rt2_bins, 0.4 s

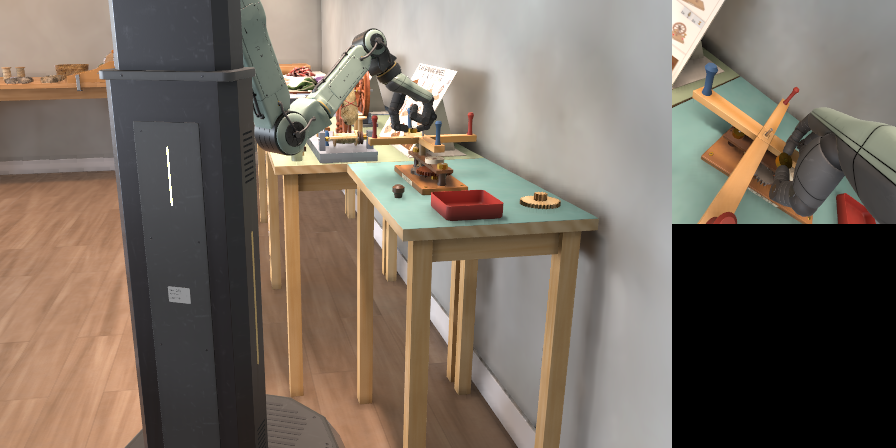R 521 -333 928, 0 0 -100, 41 -91 0, 10, tips 23 36 128, 24 75 130, 8 54 75, -14 52 68. Base. Camera -1243 -601 1216, 92 25 -29, 26 -97 -1

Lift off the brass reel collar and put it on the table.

0 87 143 98 128 128 128 255 128 128 128 128 128 128 128 128 128 128 128 128 128 128 128
